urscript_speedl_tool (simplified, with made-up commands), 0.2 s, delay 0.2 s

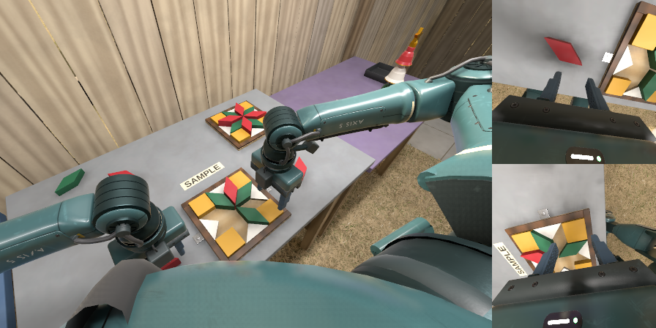R 63 448 299, 0 100 0, 64 0 -77, 63. L -159 448 148, -1 100 1, 77 0 64, 47. Base. Head -26 48. Camera 543, 0 74 67, 100 0 0

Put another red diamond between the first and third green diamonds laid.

right: speedl(in_tool([-0.011, -0.003, -0.015, 0.00, 0.00, 0.00]), a=5)
right: rq_move(109)
left: speedl(in_tool([0.009, -0.011, -0.015, 0.00, 0.00, 0.00]), a=5)
left: rq_move(146)
set_base([0.000, 0.000, 0.00])
set_head([0.00, 0.00])
